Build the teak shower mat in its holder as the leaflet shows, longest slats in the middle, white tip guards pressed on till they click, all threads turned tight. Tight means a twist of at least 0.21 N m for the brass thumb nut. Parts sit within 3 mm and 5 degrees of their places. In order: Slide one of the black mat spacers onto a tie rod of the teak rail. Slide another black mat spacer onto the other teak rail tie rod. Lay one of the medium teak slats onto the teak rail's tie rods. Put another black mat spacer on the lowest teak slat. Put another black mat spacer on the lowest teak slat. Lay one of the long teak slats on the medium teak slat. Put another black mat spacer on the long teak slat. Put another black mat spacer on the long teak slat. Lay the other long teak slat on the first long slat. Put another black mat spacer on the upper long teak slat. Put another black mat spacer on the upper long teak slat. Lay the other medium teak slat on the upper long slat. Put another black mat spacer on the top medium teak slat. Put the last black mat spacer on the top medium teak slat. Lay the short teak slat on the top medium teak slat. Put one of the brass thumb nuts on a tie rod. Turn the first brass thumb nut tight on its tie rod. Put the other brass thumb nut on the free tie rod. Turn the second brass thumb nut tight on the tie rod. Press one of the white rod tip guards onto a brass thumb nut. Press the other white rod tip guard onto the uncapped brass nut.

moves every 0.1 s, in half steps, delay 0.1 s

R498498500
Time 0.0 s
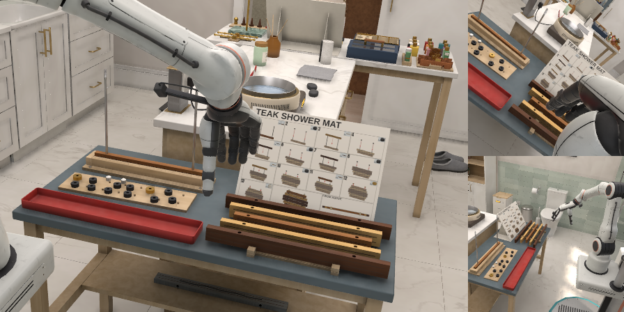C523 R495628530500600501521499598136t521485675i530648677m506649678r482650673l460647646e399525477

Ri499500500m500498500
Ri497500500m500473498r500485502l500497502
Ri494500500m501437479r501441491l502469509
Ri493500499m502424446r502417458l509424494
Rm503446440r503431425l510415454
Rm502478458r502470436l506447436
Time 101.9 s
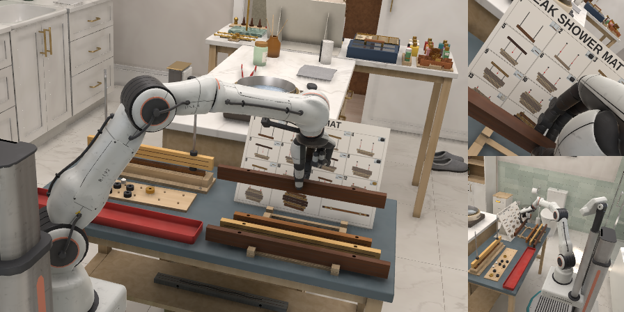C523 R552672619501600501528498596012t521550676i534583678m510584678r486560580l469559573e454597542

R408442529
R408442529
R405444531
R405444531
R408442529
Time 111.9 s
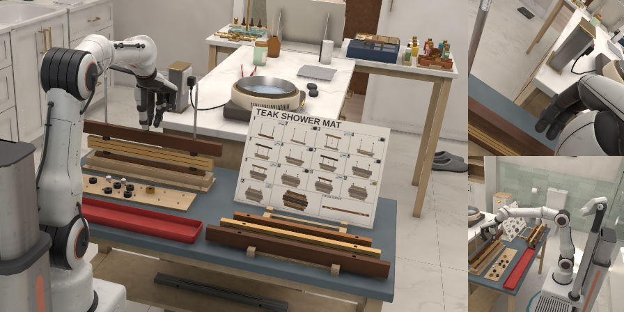C523 R439661677500600499528501596032t521539676i534593678m509593678r486557594l470556584e415586544

hold
hold
hold
hold
Rt500499501i499503501m500499499
Rt500487502i498517503m499488492
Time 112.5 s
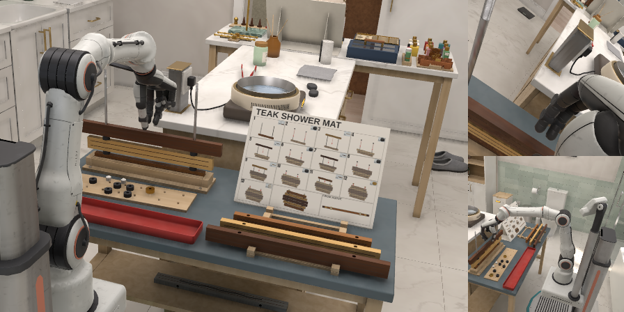C523 R439659677500600499528501596032t521539676i534593678m509593678r486557594l470556585e414585543

Rt500468503i495535503m498471466
Rt500454499i494543499m500470442
Rt501464498i493536495m500484448
Rt500476496i492520495m502497470
Rt500489497m501499489
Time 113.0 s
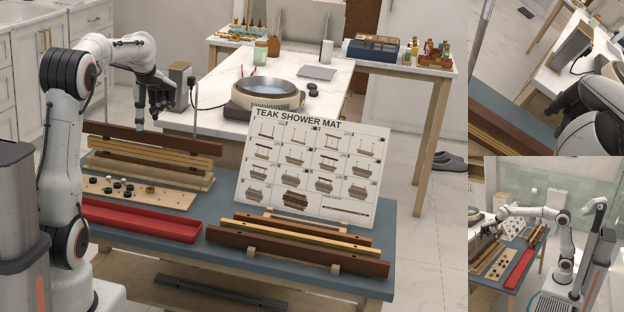C523 R439659677500600499528501596084t521495678i527641679m508560620r486557594l470556585e414585543

Rm501501493
Rm500502495
hold
R499498494t500507502i500496501
R496498481t500513502i500490501
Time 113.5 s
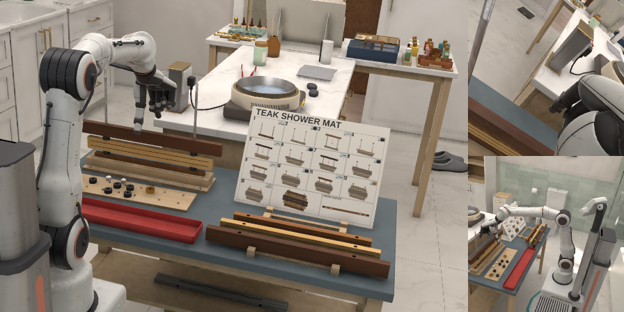C523 R439659677500600499528501596099t521484675i521646677m509562606r486557594l470556585e414585543

R492498463t500514501i500489500
R486498442i500491499
R480498424i500491499
R474500412500496502500i500488500
R470506414497492503500t500502498i500487500
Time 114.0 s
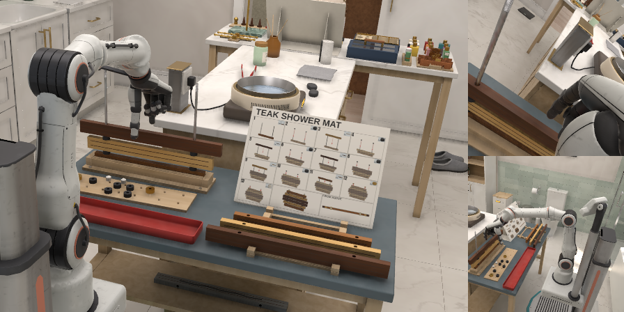C523 R436660665500600500528500596074t521501678i521630678m509562606r486557594l470556585e412583531

R465518433497486505500t500509500i500487499
R462528457496478509500t501513500i500487492
R460538479495472513500t500513500i500488485
R458540495497468516500t500511500i502488481
R461544502496466518500t500510496i502490487
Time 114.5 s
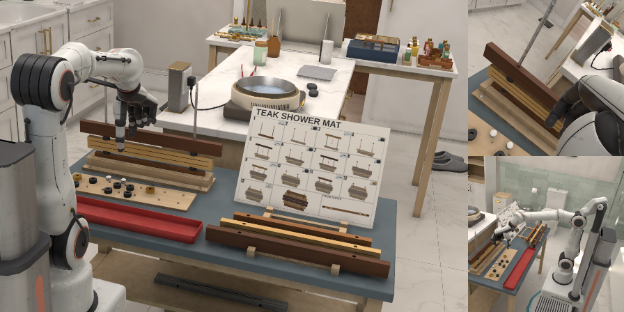C523 R425665650494600499513502599050t522513676i522606669m509562606r486557594l470556585e409583518

R460544504498466518500t500510488i502491494
R458542503498468518500t501512480i500498499
R458542503498468518500t501510483i500497500
R460542504501468516500t502511490i500498500
R460542504501468516500t499500502i500497499m500500499l501500499
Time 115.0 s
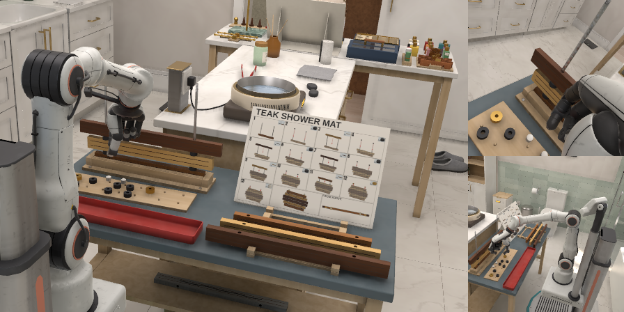C523 R413677651482598492481504598026t523531658i524596656m509562606r486557594l470556585e412583529

R458542503498468518500t500506501i502491496m500500496r500500497l501500497
R461544502498470518500t500500498i500499500m500499500r499500500l500499500
R467552501499476514500m500500501
R475554503500482510500t501500498r500500502
R485548501500490508500t501504499i500498500r501500500
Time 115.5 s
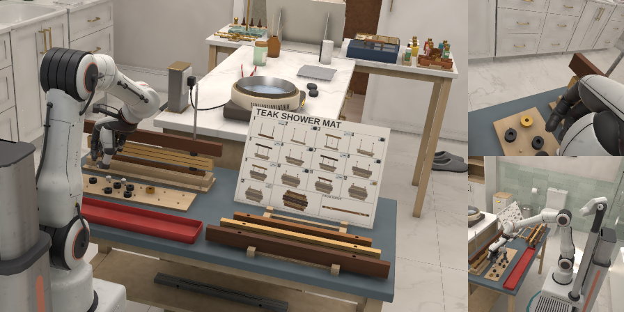C523 R403689651473595485454501589019t523536655i525592656m509561605r486557593l470555584e416586544

R496536499501496504500t501511497i501491496m500500497r500501496l501501497
R500518498t501502500i500501500m500500501r499500500l501501500
Rt500499501r500500501
R500498500l500500502
hold
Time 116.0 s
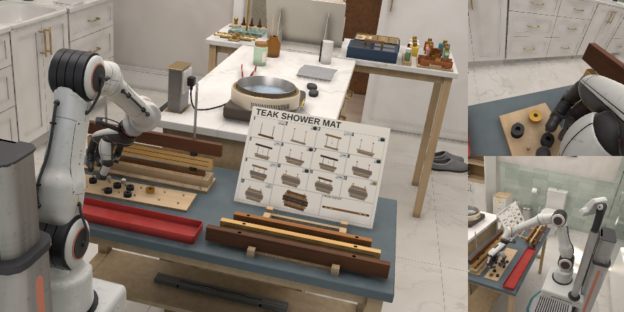C523 R401697651471594483450500587014t524541654i525592656m509561605r486557593l470556584e417587550

hold
R500500500
R498508508
R494518517
R493526521
R494528517500500502500
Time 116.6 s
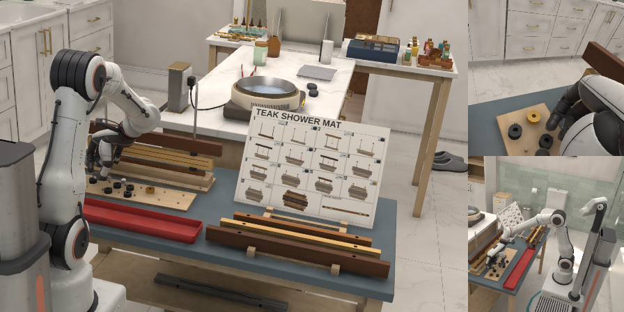C523 R400699654471594484450500587016t524540654i524594656m509562606r486557594l470556585e418588552

R498526510
R500522502
R500514498
hold
hold
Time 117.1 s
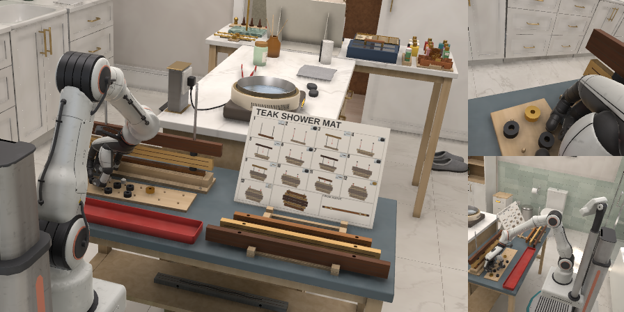C523 R399706656470594483450500587016t524540654i524594656m509562606r486557594l470556585e419591558

Rt500505500i500498500
Rt500508500i500495500
Rt500506500
Rt500502500i500495500
Rt500496500i500499500
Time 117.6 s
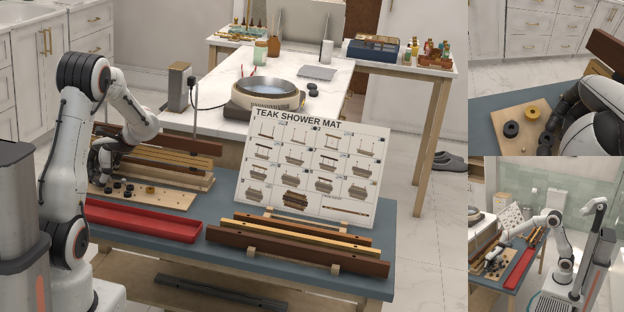C523 R399706656470594483450499587008t524546655i525590657m509562606r486557594l470556585e419591558

Rt500498499i500498499m500500499l500500499
Rt501501498i501497498m500500496r500500496l501500497
Rt501506498i501493498m500499495l501501496
Rm500500495r500500496l501501496
Rm500500495r500500496l501501496
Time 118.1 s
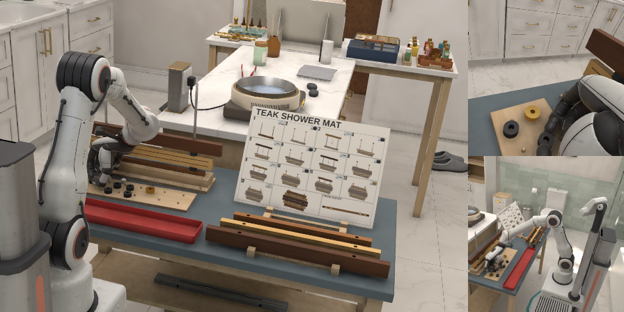C523 R399706656470594483450499587006t525546653i525586655m509561601r486557590l470556581e419591558

Rt500505499m500500495r499500496
Ri501495499m500500496r499501496l500501497
Ri501495498m500500496r500501496l500501497
Rt500505499i501494498m500500496r500501496l500501497
Rt500506498m500500496r500501496l500501497
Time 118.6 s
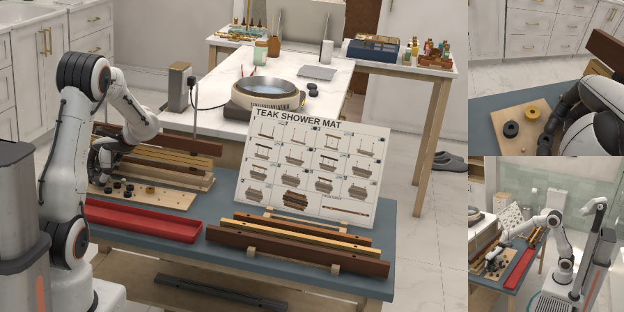C523 R399706656470594483450499587006t525546654i525586656m509561594r486558584l470558576e419591558

hold
Rm500502498r499502498l500501498
R500490498
R500474498
R500456500m500501499r500502499
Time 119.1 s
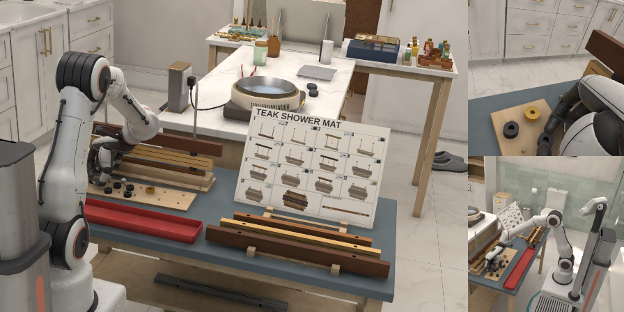C523 R399705656470594483450500587007t525547654i525586656m509563590r486560580l469560573e419591557

R502444500500504500500
R503432505500512500500
R504414511500522500500
R505400513500528500500
R507392516500530498500
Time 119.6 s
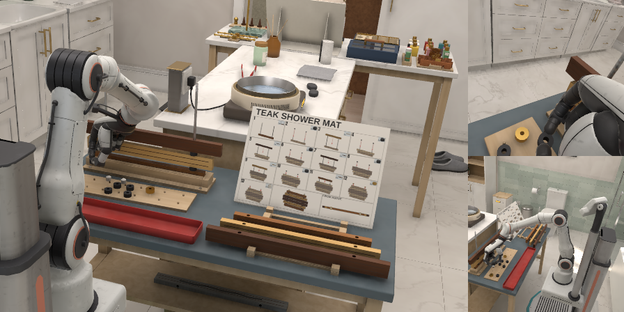C523 R400687659468594487461499592007t524547654i525586656m509564589r486561580l469560573e416587548

R507392516500530498500
R507392516500532500500
R506390518500532500500
R506390518500532500500
R507392516500532500500
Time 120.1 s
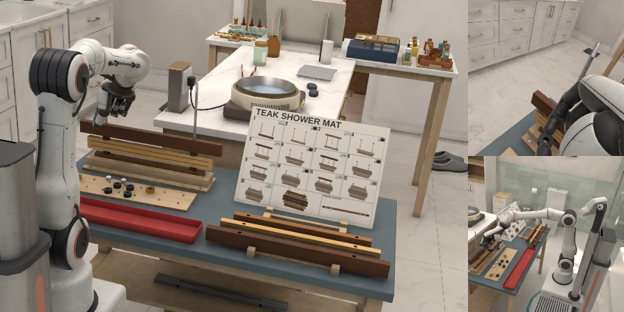C523 R401658664465594497490499599007t524547654i525585656m509564589r486561580l469560573e413584534

R507392516500530498500
R506394518500530498500
R507398524500530500500
R509414533500526500500
R513438544500518500500
